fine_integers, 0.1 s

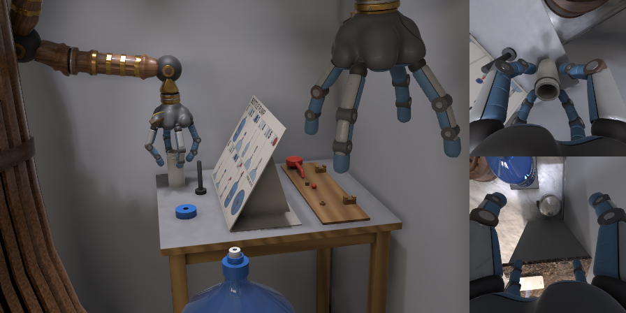R 880 -113 385, 4 8 -100, 95 -31 1, 195, tips 0 -110 179, 109 0 179, 0 109 179, -109 0 179. L 218 486 90, 0 0 -100, -72 -70 0, 70, tips 0 45 179, 45 0 179, 0 -45 179, -45 0 179. Base. Camera 946 -871 605, -34 88 -32, 94 35 -3
87985,-11294,38474,-25040,-18203,-1198,19540,0,-10958,17893,10942,2,17897,1,10941,17898,-10944,2,17897,21796,48596,8978,-28942,12217,24,7042,0,4492,17915,4453,10,17908,28,-4510,17945,-4505,-27,17904,0,0,0

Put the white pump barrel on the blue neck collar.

87996,-11304,38462,-25038,-18201,-1220,19540,0,-10955,17894,10935,2,17900,1,10935,17900,-10935,2,17900,21792,48590,9004,-28943,12212,21,6276,0,3892,17915,3854,10,17908,28,-3810,17945,-4005,-27,17904,-8,9,2
